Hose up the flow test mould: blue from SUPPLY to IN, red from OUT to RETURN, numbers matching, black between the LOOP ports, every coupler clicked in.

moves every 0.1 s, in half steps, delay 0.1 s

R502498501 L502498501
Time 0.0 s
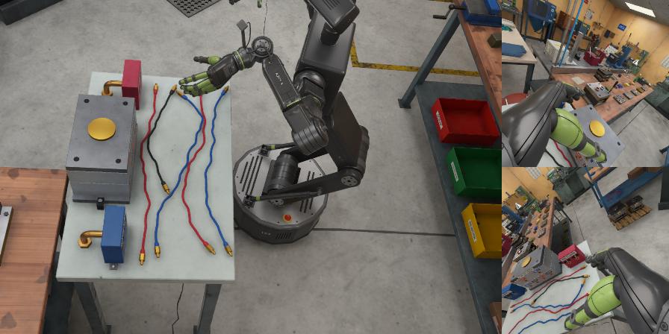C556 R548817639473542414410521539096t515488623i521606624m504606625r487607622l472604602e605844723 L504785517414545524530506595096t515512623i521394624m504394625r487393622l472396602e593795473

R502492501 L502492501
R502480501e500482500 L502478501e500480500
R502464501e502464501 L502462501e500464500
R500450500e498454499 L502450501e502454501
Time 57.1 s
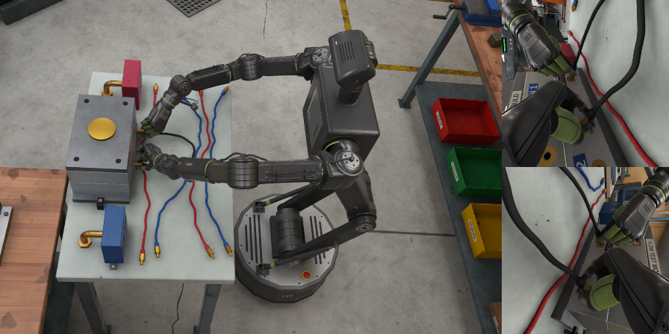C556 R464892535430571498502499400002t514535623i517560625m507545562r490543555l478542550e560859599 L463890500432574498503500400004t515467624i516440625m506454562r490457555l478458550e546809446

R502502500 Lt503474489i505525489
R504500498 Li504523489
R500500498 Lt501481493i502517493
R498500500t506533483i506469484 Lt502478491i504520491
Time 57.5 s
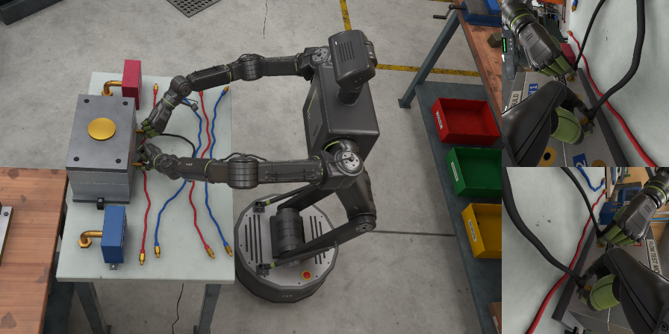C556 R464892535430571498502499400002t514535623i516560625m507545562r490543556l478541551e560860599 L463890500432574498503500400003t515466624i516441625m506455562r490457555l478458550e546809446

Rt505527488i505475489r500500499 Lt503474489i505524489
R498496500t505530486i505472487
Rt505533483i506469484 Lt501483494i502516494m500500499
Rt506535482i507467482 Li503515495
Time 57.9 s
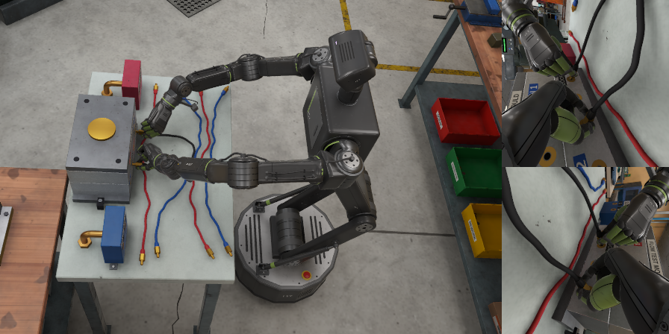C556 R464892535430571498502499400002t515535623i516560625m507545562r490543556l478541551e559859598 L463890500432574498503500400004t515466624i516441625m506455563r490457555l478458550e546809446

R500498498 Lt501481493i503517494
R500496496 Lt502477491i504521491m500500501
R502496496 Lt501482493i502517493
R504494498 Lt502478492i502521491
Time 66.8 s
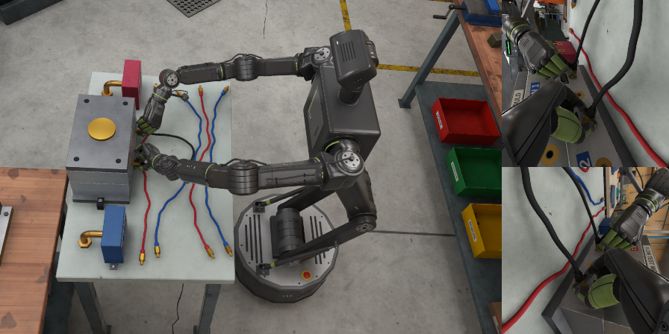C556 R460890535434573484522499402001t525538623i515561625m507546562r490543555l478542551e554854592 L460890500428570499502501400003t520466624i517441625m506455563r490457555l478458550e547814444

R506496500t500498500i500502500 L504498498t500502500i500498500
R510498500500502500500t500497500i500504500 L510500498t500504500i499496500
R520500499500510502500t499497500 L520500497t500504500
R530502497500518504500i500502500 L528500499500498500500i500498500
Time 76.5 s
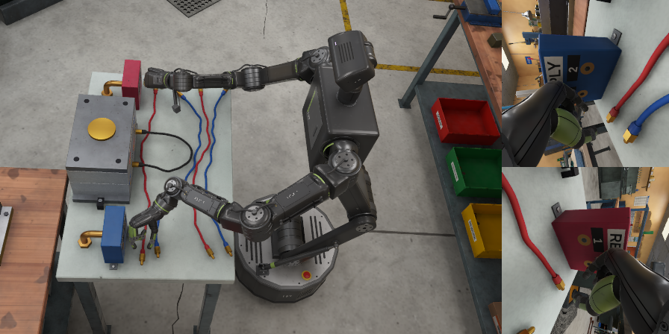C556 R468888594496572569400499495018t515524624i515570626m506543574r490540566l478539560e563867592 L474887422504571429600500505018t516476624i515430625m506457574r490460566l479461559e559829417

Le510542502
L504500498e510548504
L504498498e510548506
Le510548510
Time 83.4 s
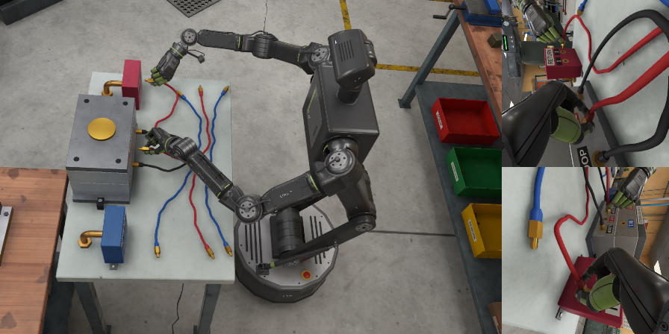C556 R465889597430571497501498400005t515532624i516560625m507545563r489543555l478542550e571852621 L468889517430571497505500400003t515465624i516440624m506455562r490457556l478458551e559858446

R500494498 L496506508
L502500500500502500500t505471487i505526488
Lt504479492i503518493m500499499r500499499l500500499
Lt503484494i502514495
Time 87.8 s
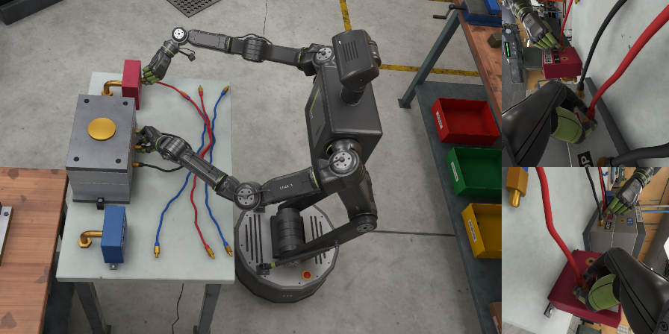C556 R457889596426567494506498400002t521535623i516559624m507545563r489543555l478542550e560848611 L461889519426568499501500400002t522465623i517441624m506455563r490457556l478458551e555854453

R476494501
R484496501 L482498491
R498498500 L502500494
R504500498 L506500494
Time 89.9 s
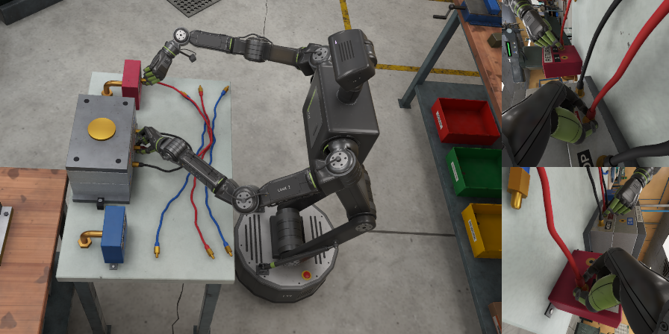C556 R458888596426567495505498400007t520531624i516562625m507545563r489543555l478542550e565851616 L461888518426567498503500400007t521468624i516437625m506455563r490457556l478458551e556856449

R524472499500502500500t496493501i499506501m500500505r500498506l501498505 L545452478502488500500t496507500i500493500m500501507r500501504l501502505
R530466497t497497501m500500506r501496506l501497505e529496533 L546452460502476500500t496504500i500497500m500500506r500502507l500502504
R538464498500506500500t498500500r500499506l501499506 L534468445502468500500m500500506l500502506
R542466496500510500500m499498505r500500504 L521484439502464498500m500500505r500500503l500501504
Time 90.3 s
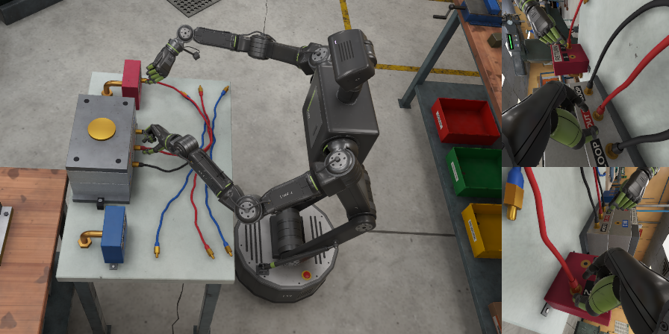C556 R463883596426567496503498400018t516524625i515569626m507545568r490540561l479539555e572851623 L469879512426566489515501401018t517476624i516430625m506456569r490459562l478460555e561860440

R542468494500514500500t499500500m499498504r500501503l500500503 L515492437502464498500m500501504r500500502l501500504
R542474492500518498500m500499504r500500502 L513494438500464498500t499500501i499500501m500500503r500500502
R538482492500520498500 L513494437500464500500
R534488490500520498500 L513494437500464500500t499499500m500500501r500501501
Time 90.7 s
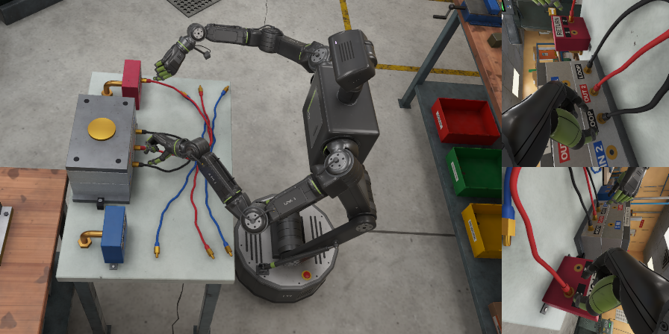C556 R472877596426567505491498400017t515524624i515570626m506543573r490541565l478539559e582849632 L472878498433568470541501409018t516476625i515430625m506456574r490459565l479461560e565864437

R534490490500518498500r500500501l501500501 L513494437500464498500
R532490491498518500500 L513494437500464498500
R532490491498520500500 L513494437500464500500
R532492491500520498500 L513494437502462500500e506502492
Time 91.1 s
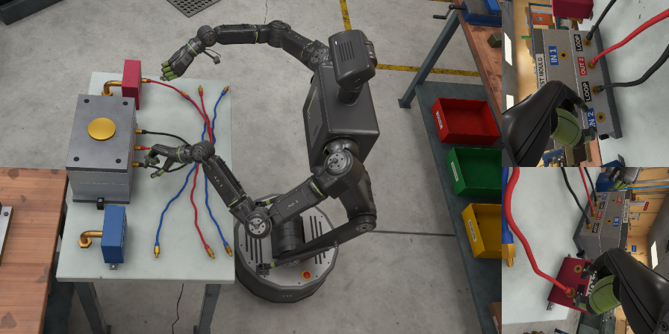C556 R479876594429568515477498403017t515524624i515569626m507543574r490541566l479539560e588846637 L475877484444569454564501423017t515475624i515430626m507457574r490460566l479461560e568866435

R532494491500520498500 L511494438502462500500
R530494491498520498500 L511494438500464500500
R530496491498520498500 L511496440500464498500
R530496491500520498500 L511494440500464498500
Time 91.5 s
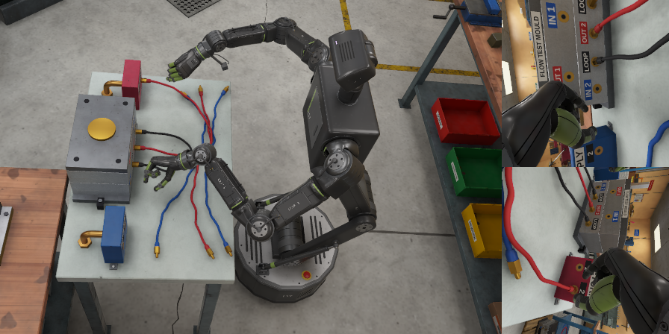C556 R485875593433570525463498407017t515524624i515569626m507543574r490541566l479539560e592845639 L478876470458569441583502444017t515475624i515430626m507457574r490460566l479461560e569867434

R528498491500520498500 L511494442500464498500
R528500491500520498500 L511494442500464500500
R530506491500520498500 L509494442500464500500
R530510491500520500500 L509496440500464498500
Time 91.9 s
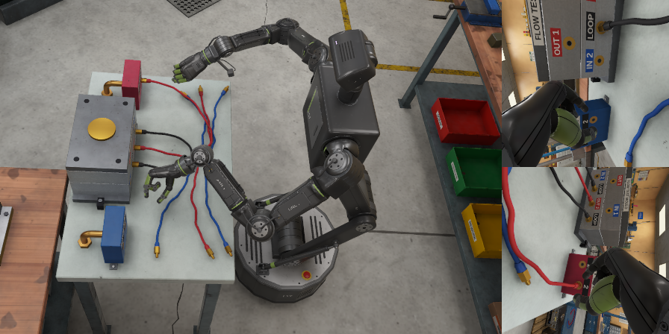C556 R492876592438571535449498414017t515524624i515569626m507543574r490541566l479539560e595847639 L480876457476570433595501468017t515475624i515430626m507457574r490460566l479461560e569866434

R530520491500518500500 L509496440500464498500
R528528491500516498500 L511498440500464500500
R524530493500512498500 L511510434500464500500
R520530495500508500500 L511524428500466500500
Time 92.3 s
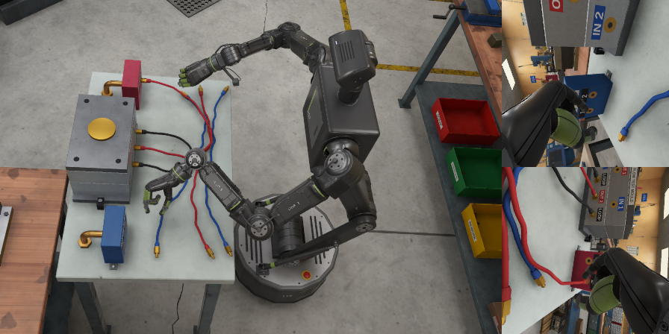C556 R498881591444571542439498421017t515524624i515569626m507543574r490541566l479539560e598851638 L483876444496571430600501495017t515475624i515430626m507457574r490460566l479461560e568865435

R516526495500506500500 L513538435500472500500
R512522495500504500500 L513544442500478500500
R508518496 L510540456500484500500
R506512498500502500500 L505526470500490500500
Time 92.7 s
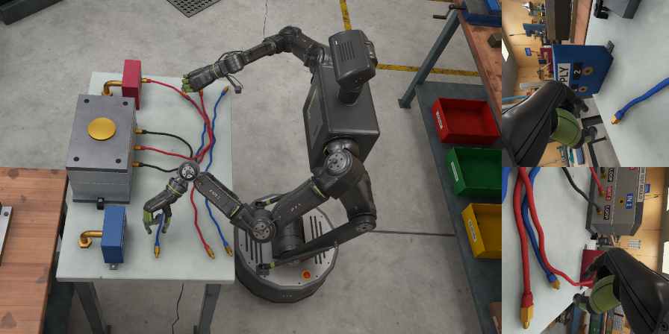C556 R501887591446571544436498424017t515524624i515569626m507543574r490541566l479539560e600854637 L485884431511571431599500515017t515475624i515430626m507457574r490460566l479461560e570867433

L505512486
hold
hold
R502498498
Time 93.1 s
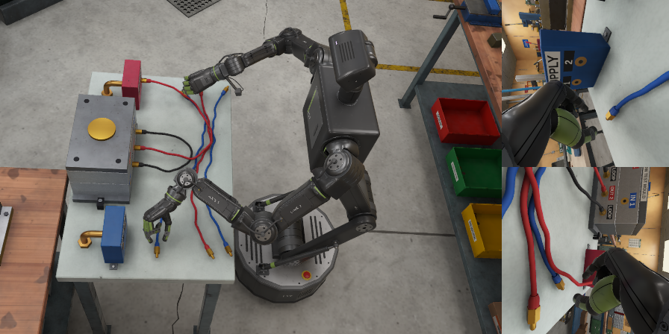C556 R501888591446572544435498424017t515524624i515569626m507543574r490541566l479539560e600855637 L486887428513571431598500518017t515475624i515430626m507457574r490460566l479461560e571868433

R502500502 L502500498
R495504514 L502502498
R489508528500502500500 L502506496500502500500
R484512539 L502508496500504500500
R482516547500502500500 L502508496502506500500
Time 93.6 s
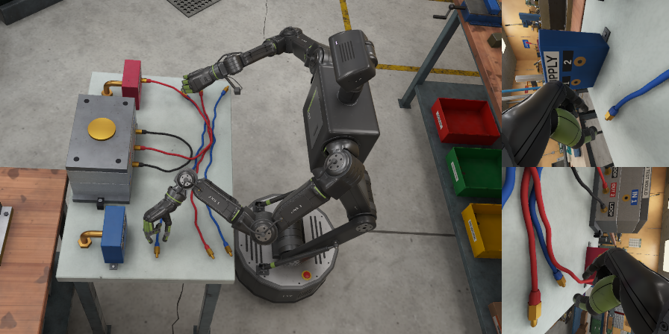C556 R499890595447572545434498425017t515524624i515569626m507543574r490541566l479539560e601853638 L486888428512571431598500517017t515475624i515430626m507457574r490460566l479461560e572868432

R482524545 L502510496502506500500
R486530537 L502512496500506500500
R493534524502500500500 L502514494500506500500
R498534508 L502514494500506500500e507500488
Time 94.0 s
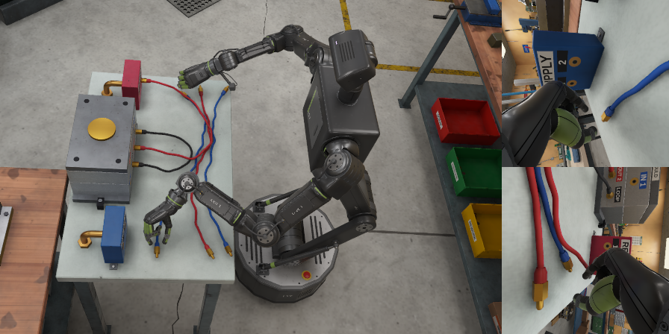C556 R495896604447572545434498425017t515524624i515569626m507543574r490541566l479539560e601853638 L486891428509571431599500513017t515475624i515430626m507457574r490460566l479461560e574869431

R502528498 L502514494500506500500
R502520496 L502512496502506500500
R494508490 L504514496
R489500481 L502512496500502500500
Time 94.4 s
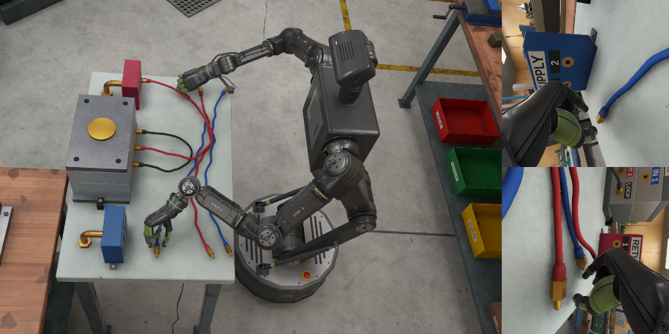C556 R495902604447572546434499425017t515524624i515569626m507543574r490541566l479539560e601856636 L485894427506572431600499509017t515475624i515430626m507457574r490460566l479461560e575870429

R487498471 L502514496
R494498466 L502512498500502500500
R507498466 L502510498
R519498475 L502508498
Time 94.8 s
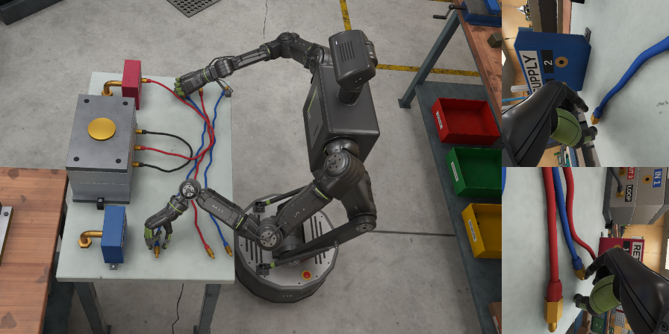C556 R492902598447572546434499425017t515524624i515569626m507543574r490541566l479539560e598860633 L485898426506572431600499507017t515475624i515430626m507457574r490460566l479461560e576870429

R523498481 L504508498
R521498483 L502508500
R519498483i501501500 L502506500
R517498485 L502506500
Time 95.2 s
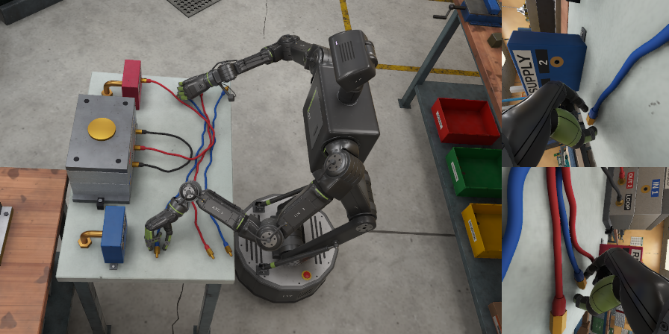C556 R497902594447572546434499425017t515524624i515569626m507543574r490541566l479539560e600861633 L486900426506572431600499508017t515475624i515430626m507457574r490460566l479461560e576871429

R515498487 L502506498
R513498489 L502504498
R508500492 L502502498
R506502496 L502502500
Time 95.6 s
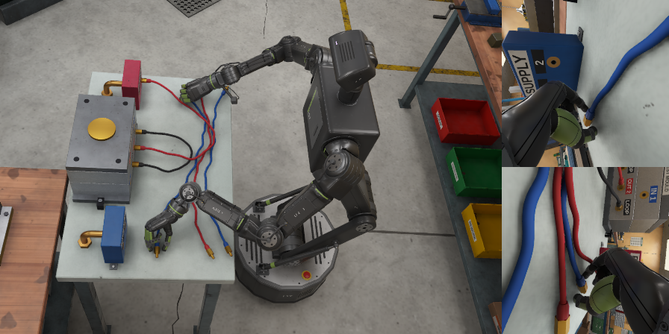C556 R499902592447572546434499425017t515524624i515570626m507543574r490541566l479539560e602862632 L486901426506572431600499507017t515475624i515430626m507457574r490460566l479461560e577871429

L502502500
hold
Ri500499499 Li501500499
Lt501501500
Rt501501500i500498500 Lt501500500i501502500
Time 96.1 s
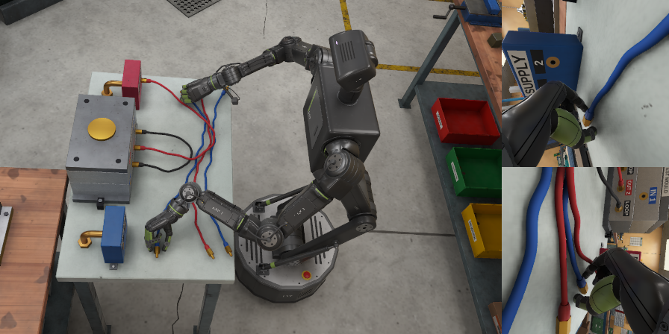C556 R500902592447571546434498425017t514524624i515570625m507543574r490541566l479539560e602862632 L486901426506572430600500508017t514475624i515430625m507457574r490460566l479461560e577871429

R502500498t501512497i501490498m500500499r500500499l500500499 L502500498t501491498i501511498m500500499r500500499l500500499
R502498498t503525492i503477493m500500497r500500497l500500497 Lt502478494i503522494m500500497r500500497l500500497
Rt505535486i506467486m500500497 L502498498t504468488i506532487
Rt504528488i505473488m500500497r500500497l501500497 Lt503472488i505527487m500500497r500500497l501500497
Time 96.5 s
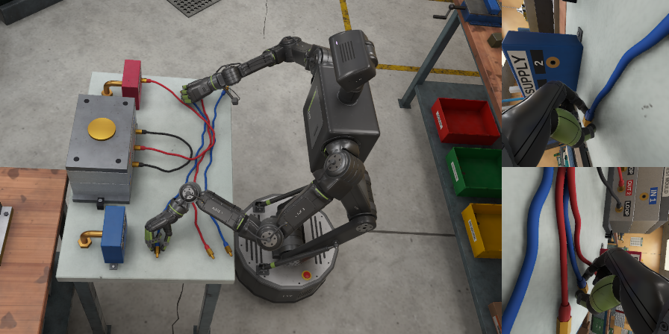C556 R500902592447572546434499425004t515533622i516562623m507543572r490541564l479539558e602862632 L485901426506572430600499507005t515468623i516439624m507456572r490460564l479461558e577871429

Rt503521493i504481493m500500497r500500497l501501497 Lt503475490i505525489m500500497r500500497
Rm500500497 Lt502482494i503516494m500500497l501499498
Rt503525490i503478491m500500497r500500497l500500498 Lt501488496i502511497m500500497r500500497l500500498
Rt503529487i503474488m500500497l500500498 Lt501487496m500500497l500500498
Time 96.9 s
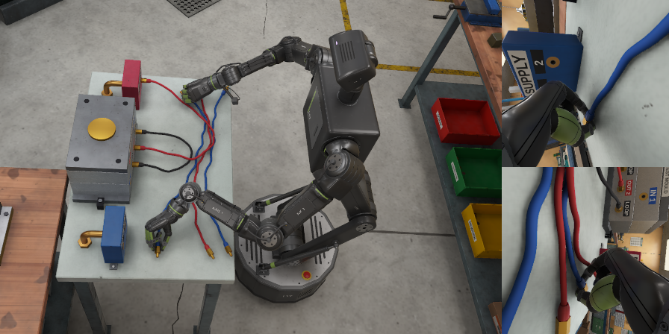C556 R499902592447571546434499425003t516534623i518560624m507543568r490541561l479540555e602862632 L486901426506572431600499507004t516468623i516440624m507456568r490460561l479460555e577871429

Rt504532485i503470486m500500497r500501497l500500498 L502500498m500500497r500499497l500500498
Rt504534483i504469484m500500497l500501498 Lt501485496i502514496m500500497l500499498
R502502500t504532486i506472487r500501498
Rt504535483i506468484m500501498r500501498l500501499 Lt502481493i503518493m500499498r499499499l500499499
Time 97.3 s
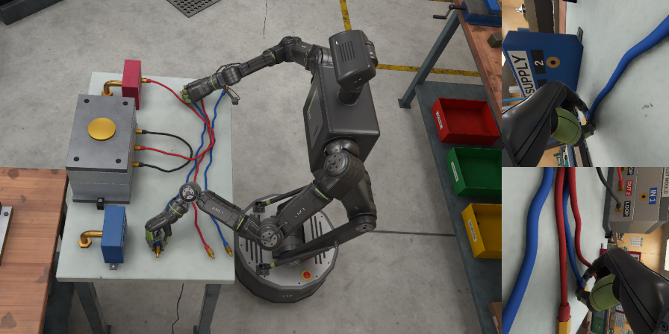C556 R500902592447572546434499425003t515534623i516560624m507543564r490541558l479540552e602862632 L486901426506572431600499507004t516468623i516440624m507456565r491459557l479460552e577871429

Rt505536482i507468483l500501499 Lt502477491i503521491l500499499
R500502500m500501499r499501499 Lt502474489i504525489r500499499
Ri507467482r499501499 Lt502475490i504523490m500499499r500499499l500499499
Lt503474489i505524489
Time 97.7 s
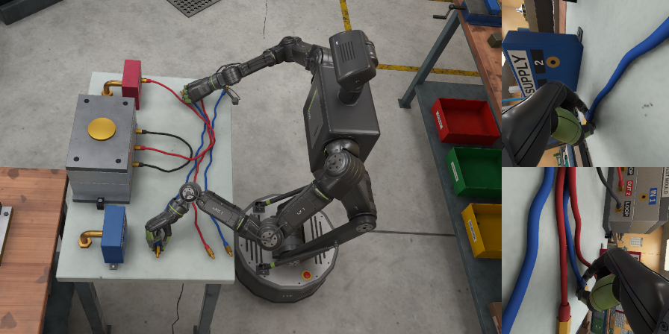C556 R500902591447571546434499425003t515534623i516560624m507544563r490542556l478542551e602862632 L486901426506572431600499508004t515467623i516441624m507455563r490458556l478458551e577871429

R498498496 L502488500t504469486i505529485r500499499
R497492488 L502468500500502500500t504466483i504532482
R493480476 L498450498500510502500t503472488i505526488
R487468467500496500500t504534484i506470485 L496450498502522500500t502480493i504518493m500500499r499499499l500500499
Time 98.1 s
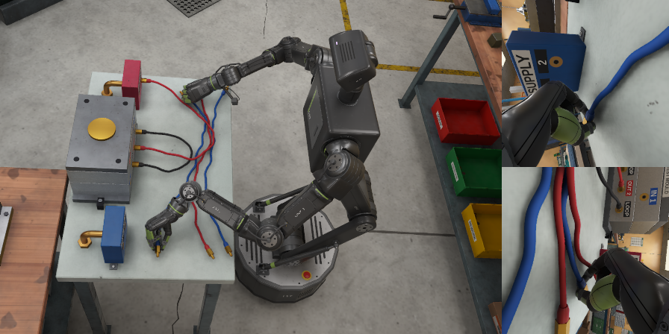C556 R499901590448572546434499425003t516534623i516559624m507545563r490543556l478542551e600863631 L485897426505572430600500506004t516466623i516441624m507455562r490457556l478458551e577870427

R486462463500492500500t502526489i504477490m500501499r500501499l500501499 L498458496500532500500t501486495i502513495
R482456459500490500500t501519494i503484495 L496466494500536502500
R478454457500488500500t501517495i502485495 L496474496502536500500m500500501
R478454457500486500500t501518494i500484494 L498478496502536500500
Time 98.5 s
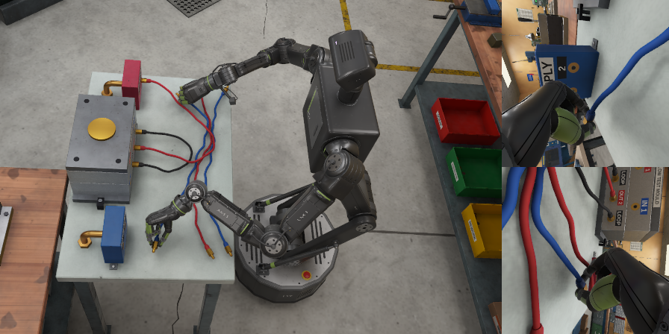C556 R495893582445572543438499421004t515533624i518560625m507546562r490543555l478543550e592862629 L484889426488572431598500482005t516467623i516440624m507455561r489457555l478458550e581867419

R478458457498484500500i501483494l500499501 L500482496500534500500
R478460455498482502500 L500486494500534500500
R478464451500482502500 L500490494500536500500
R478468449500480500500t502521493i503481493m500500501r500500501l501500500 L502492494500536502500t501484494i502516494r500500501l501500501
